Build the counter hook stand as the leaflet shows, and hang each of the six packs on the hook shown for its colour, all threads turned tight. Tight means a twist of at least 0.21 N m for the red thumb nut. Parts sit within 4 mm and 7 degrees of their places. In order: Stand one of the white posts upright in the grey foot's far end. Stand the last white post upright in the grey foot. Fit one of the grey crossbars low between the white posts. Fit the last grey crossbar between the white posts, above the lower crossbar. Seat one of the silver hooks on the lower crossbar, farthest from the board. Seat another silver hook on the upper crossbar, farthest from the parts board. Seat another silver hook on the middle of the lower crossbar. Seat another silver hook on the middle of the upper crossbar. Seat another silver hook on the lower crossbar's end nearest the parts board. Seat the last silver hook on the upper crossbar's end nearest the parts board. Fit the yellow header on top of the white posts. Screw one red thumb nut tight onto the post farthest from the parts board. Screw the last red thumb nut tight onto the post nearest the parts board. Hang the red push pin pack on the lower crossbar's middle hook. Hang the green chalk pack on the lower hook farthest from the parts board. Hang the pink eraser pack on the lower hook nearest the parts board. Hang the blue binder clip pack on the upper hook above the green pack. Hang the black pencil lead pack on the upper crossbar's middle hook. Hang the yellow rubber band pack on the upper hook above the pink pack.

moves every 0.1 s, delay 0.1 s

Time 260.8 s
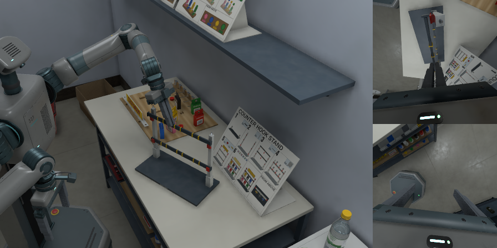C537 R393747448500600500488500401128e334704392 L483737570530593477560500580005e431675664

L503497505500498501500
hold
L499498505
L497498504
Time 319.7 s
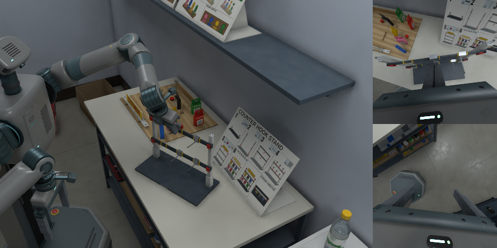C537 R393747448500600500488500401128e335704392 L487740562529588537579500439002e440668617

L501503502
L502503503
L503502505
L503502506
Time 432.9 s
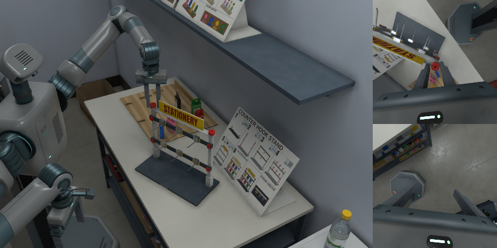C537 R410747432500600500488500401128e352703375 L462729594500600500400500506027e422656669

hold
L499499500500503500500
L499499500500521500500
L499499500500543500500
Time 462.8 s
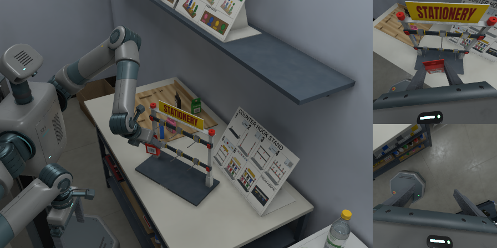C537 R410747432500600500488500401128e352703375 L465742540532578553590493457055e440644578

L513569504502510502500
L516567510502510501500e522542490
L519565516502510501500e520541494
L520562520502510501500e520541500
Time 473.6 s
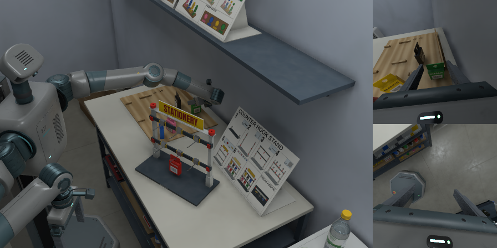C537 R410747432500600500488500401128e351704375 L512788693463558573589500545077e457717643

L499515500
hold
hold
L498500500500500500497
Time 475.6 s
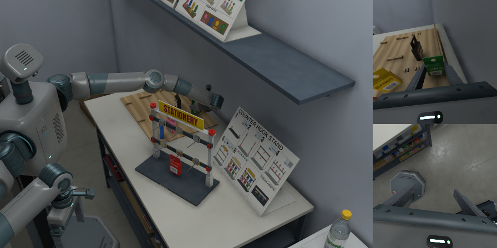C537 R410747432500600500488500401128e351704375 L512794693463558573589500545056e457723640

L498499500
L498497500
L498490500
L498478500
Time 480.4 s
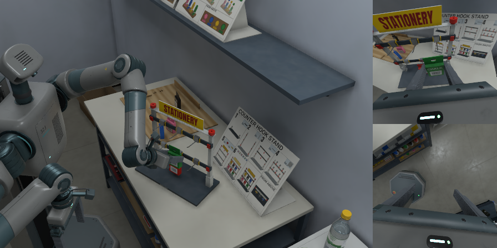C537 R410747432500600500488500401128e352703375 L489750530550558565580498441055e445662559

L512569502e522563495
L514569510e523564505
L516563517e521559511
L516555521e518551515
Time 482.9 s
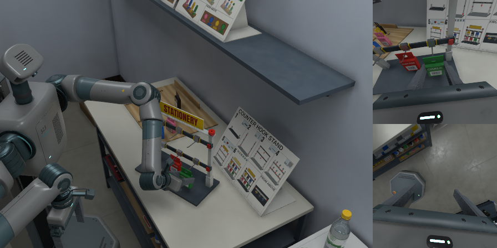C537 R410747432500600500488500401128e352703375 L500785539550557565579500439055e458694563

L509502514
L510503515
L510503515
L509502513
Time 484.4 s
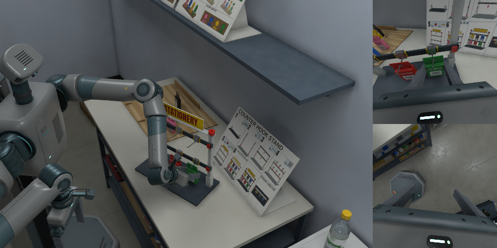C537 R410747432500600500488500401128e352703375 L507786548550557565579500439055e460694569

L499502500500500500519
hold
hold
hold
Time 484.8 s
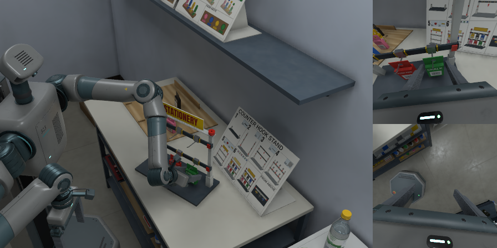C537 R410747432500600500488500401128e352703375 L506787547550557565579500439074e460695569

L498499500
L493499494
L487498486
L477493476
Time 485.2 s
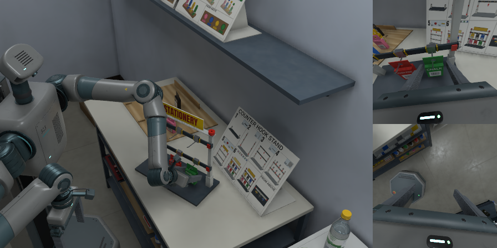C537 R410747432500600500488500401128e352703375 L506787547550557565579500439074e460695568

L467485470
L459473474
L454461486
L452455502
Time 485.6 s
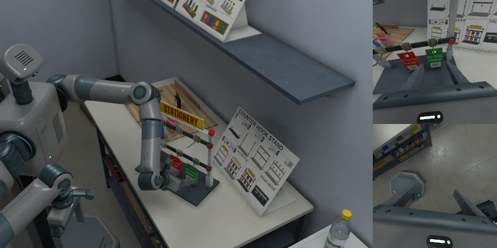C537 R410747431500600500488500401128e352703375 L497784538550557565579500439074e457693562

L452453514499500501500
L451455525499498506500e496456524
L450458532498497512500e492448528
L449462537497495517500e493450537
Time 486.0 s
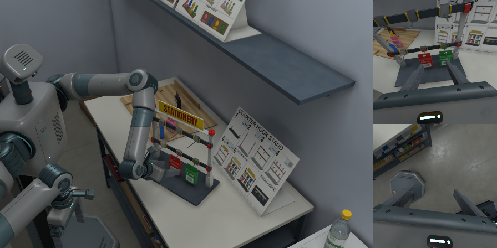C537 R410747432500600500488500401128e352704375 L479767541549559564579502439074e455675568

L449465541497494520500e496458547
L450468545496493522500e500469557
L451470548496494522500e501476563
L453472551496494521500e500480567
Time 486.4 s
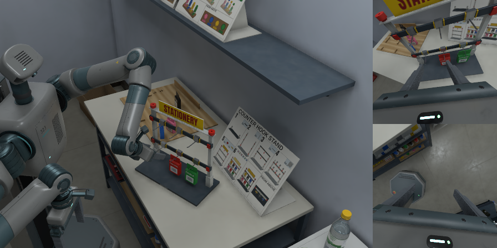C537 R410747432500600500488500401128e352704375 L465757552534569564580514442074e454664580

L454474553496495520500e497484569
L457476556496496518500e494487572
L460479558495496516500e491491575
L465481561495497514500e487494578
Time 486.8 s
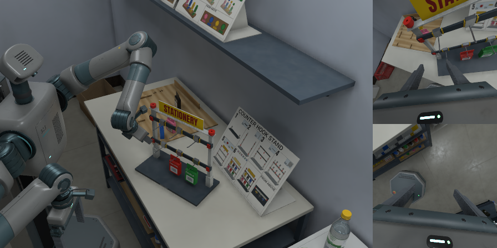C537 R410747432500600500488500401128e352704375 L448748571513579560577530444074e452657609

L469484563495498512500e483497580
L474487566495499509500e478501583
L479491568495500507500e473507585
L488496569495501504500e468514588
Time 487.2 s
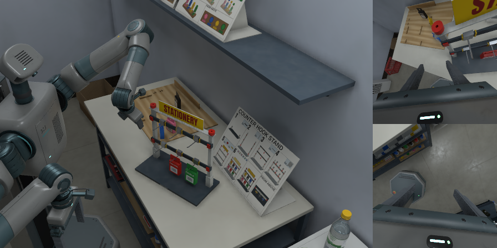C537 R410747432500600500488500401128e351703375 L439743591502583556574536443074e445656636

L495500570495501501500e463521589
L505505569494502498500e458529587
L514510567494503496503e455536583
L524515563494504493500e453541576
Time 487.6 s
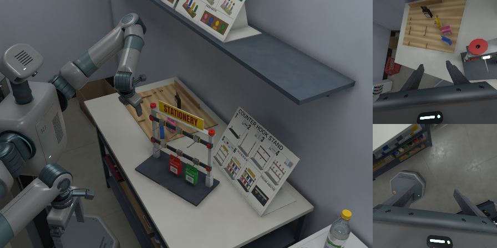C537 R410747432500600500488500401128e351703375 L438743614502587550573533440075e431664666

L532520559495505491500
L540524553495505488500
L545527548495506487500
L550531542494506485500
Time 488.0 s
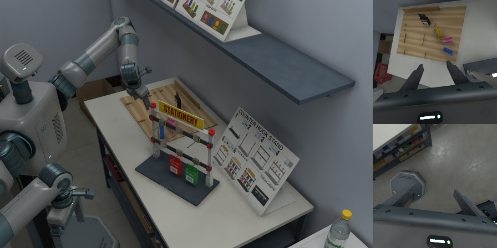C537 R410747432500600500488500401128e351704375 L447749630511589544572523434077e420676682

L553533537495506484500
L554537531495506484500e474535522
L553539526496505486500
L547542520498504490500
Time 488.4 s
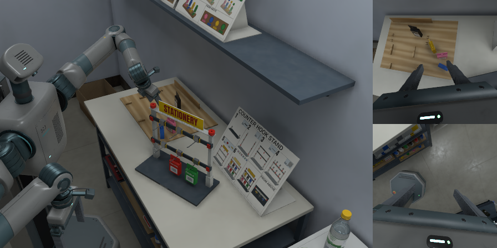C537 R410747432500600500488500401128e352704375 L466761644530589536570505428077e407692695

L538542515
L526537509
L515529505
L506518502
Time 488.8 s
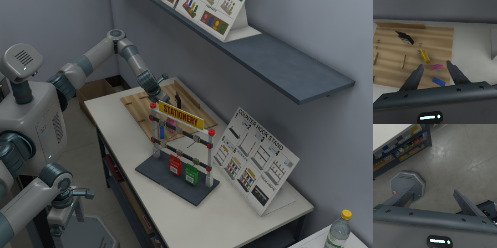C537 R410747432500600500488500401128e352704375 L478773648536587534568501427077e409696695

hold
hold
hold
hold
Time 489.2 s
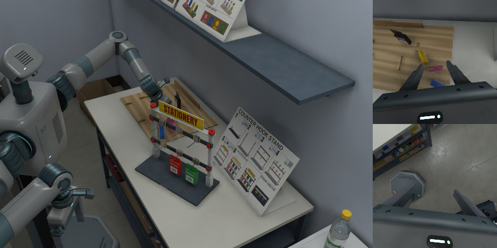C537 R410747432500600500488500401128e352704375 L479778649537587534568500427077e410698695

hold
hold
L500499500
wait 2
L499506500
L499513500e502510501
L498522500499499500500
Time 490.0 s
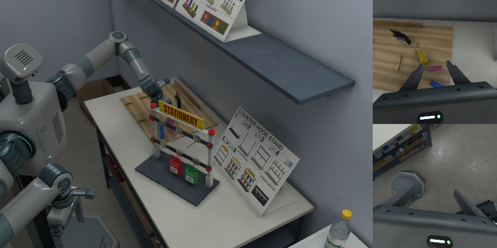C537 R410747432500600500488500401128e352704375 L480779648537587534568500427077e410698695

L498527500
L498531500
L499531500
L499528500
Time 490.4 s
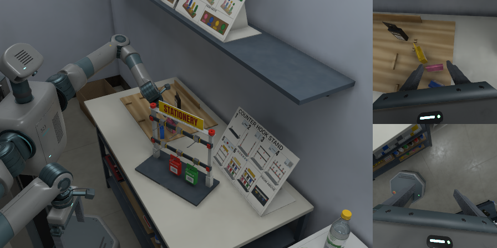C537 R410747432500600500488500401128e351703375 L479788648536587534569499427077e411702694

L499524500
L499516500
hold
hold
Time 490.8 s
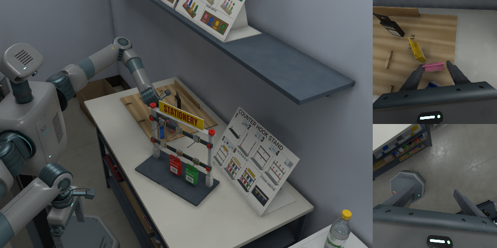C537 R410747432500600500488500401128e351703375 L479796648536587534569499427077e413706693

L499499500500500500497
hold
L499499500500500500497
hold
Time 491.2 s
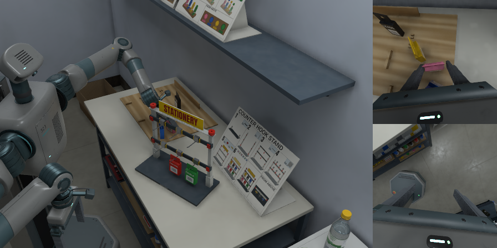C537 R410747432500600500488500401128e351703375 L479796648536587534569499427071e413706693

L499499500500500500497
hold
L499499500500500500497
hold
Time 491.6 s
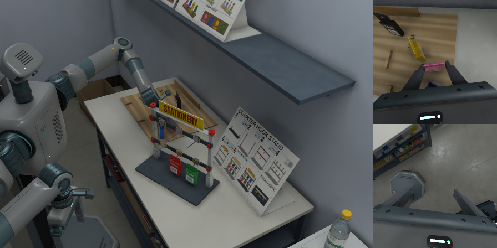C537 R410747432500600500488500401128e351703375 L479796648536587534569500427065e413706693

L499499500500500499497
hold
L499499501500500500497
hold
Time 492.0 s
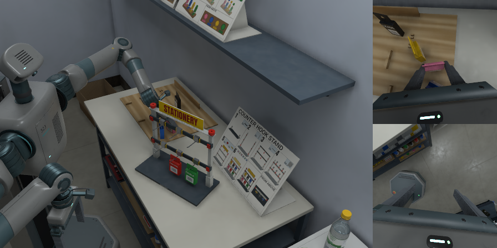C537 R410747432500600500488500401128e351703375 L479796648537587534569499427059e413706693

L499499500500500500497
hold
L499499500500500500497
hold
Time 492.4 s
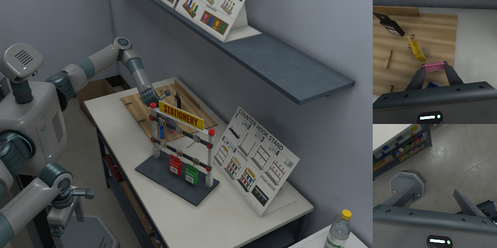C537 R410747432500600500488500401128e351703375 L479796648536587534569499427056e413706693

L500498500
L499491500
L499480500
L497463499
L495449498e491483503
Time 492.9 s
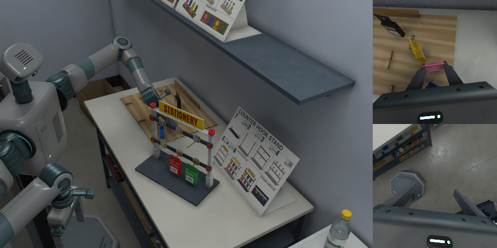C537 R410747432500600500488500401128e351703375 L479793648536587533569499427055e413705693

L490439495e489479504
L484435492e488478505
L479434488
L475436485
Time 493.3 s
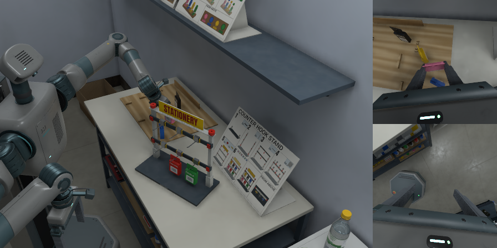C537 R410747432500600500488500401128e352703375 L476772646537587533568499427055e408697696

L470438482502498502500
L467441478503497504500
L464444473504496505500e520461481
L462448469505496506500e525455474
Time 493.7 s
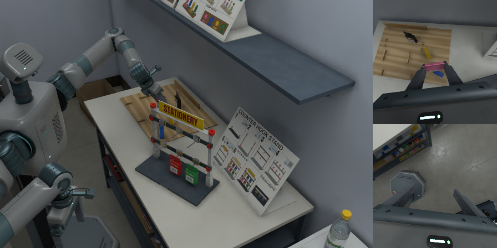C537 R410747432500600500488500401128e352703375 L467752640534587535570501428055e410689693

L461453463505496506500e527445466
L461459458504496506500e525432456
L463466451504495505500e526426447
L464475446503495505500e528431438
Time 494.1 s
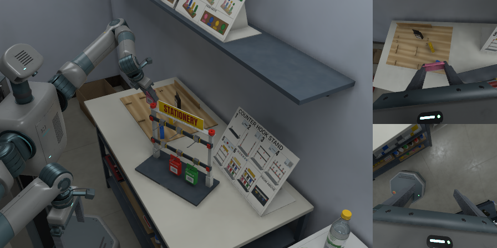C537 R410747432500600500488500401128e352703375 L455737628528587540572509431055e418668681

L469486440503495504500e535443430
L474497436502496503500e539455424
L481508434501497502500e542468419
L486517433500497501500e542479417
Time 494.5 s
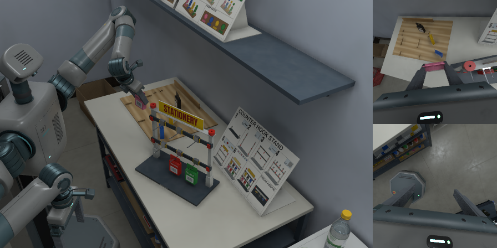C537 R410747432500600500488500401128e352703375 L445733608523586545575514435055e430651656

L491525434e541491418
L496532436498498500500e539501420
L500538439498498499500e537510424
L504542442497498498500e534518428
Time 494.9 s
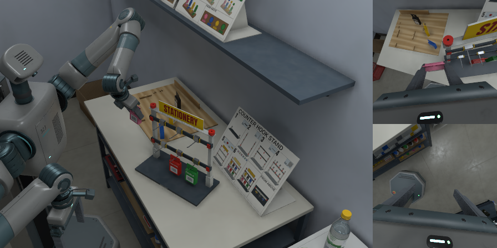C537 R410747431500600500488500401128e352704375 L443739589522586546576514437055e439648636

L508546446497499496500e532525433
L511550450496499496500e532538442
L515555456495499495500e531546451
L518559463495499495500
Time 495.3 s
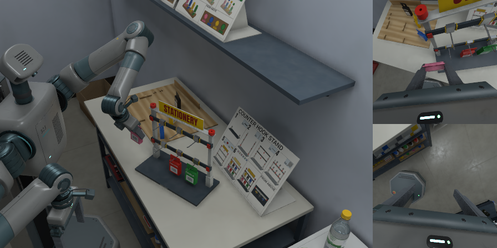C537 R410747431500600500488500401128e352704375 L445753571524586545578511438055e450655613

L522562475495500494500
L525563487495500494500
L526560500496500495500
L525554510e513539507
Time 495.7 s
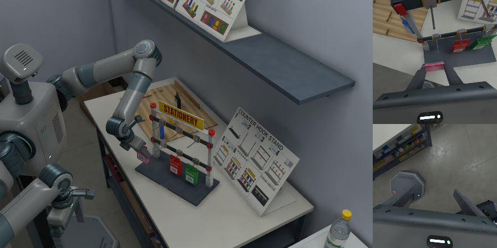C537 R410747431500600500488500401128e352703375 L454775561529587541579503439055e460675602

L520542515
L515530514
L508516510
L504507505
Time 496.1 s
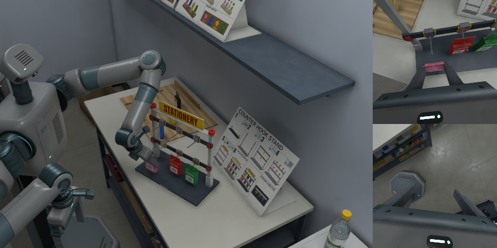C537 R410747432500600500488500401128e352704375 L460788565530587540579501439055e462682605

hold
hold
L499500501499500499500
hold
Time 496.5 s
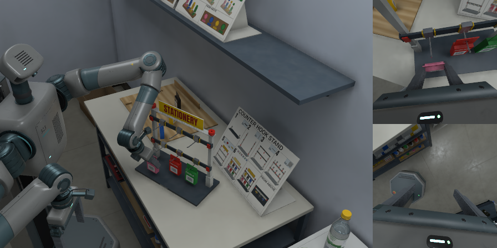C537 R410747432500600500488500401128e352704375 L461790566530587539579500439055e462683606

hold
L499499501500500500500
L500497502
L501494504
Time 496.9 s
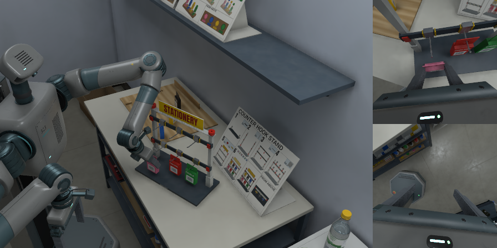C537 R410747432500600500488500401128e352704375 L461790566531587539579499439055e462683606

L502491506500501500500
L502489507
L503490509
L505493511
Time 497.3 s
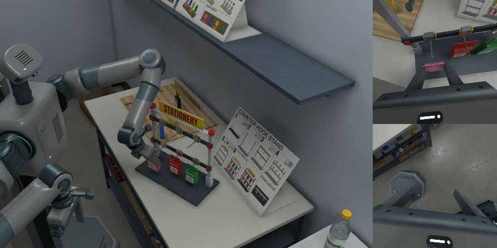C537 R410747432500600500488500401128e352704375 L462787568531587539579499438055e462682608

L507497512
L509501513
L510503514
L510503515
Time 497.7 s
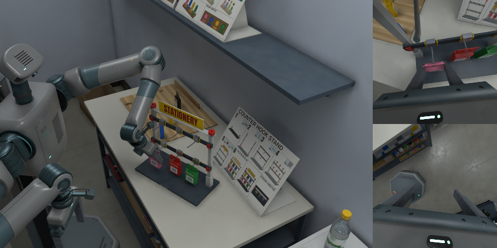C537 R410747432500600500488500401128e352704375 L465787571531587539579499438055e461680613

L509502514
L508501512
L505501509
L503500506
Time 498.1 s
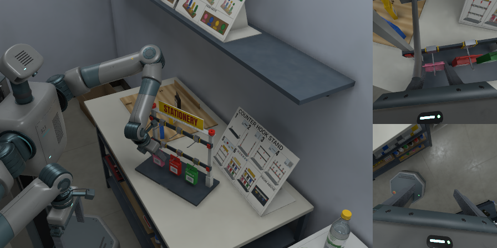C537 R410747432500600500488500401128e352704375 L468788576531587539579499438055e461681618

L502500504
hold
L500500502
L499500501
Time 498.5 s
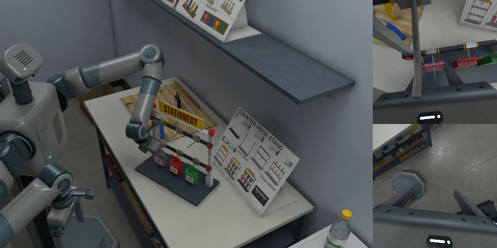C537 R410747432500600500488500401128e352704375 L469788577531587539579500438055e460681619

hold
hold
L499500501
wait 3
L499500501
L499501500
hold
L500501500500500500519
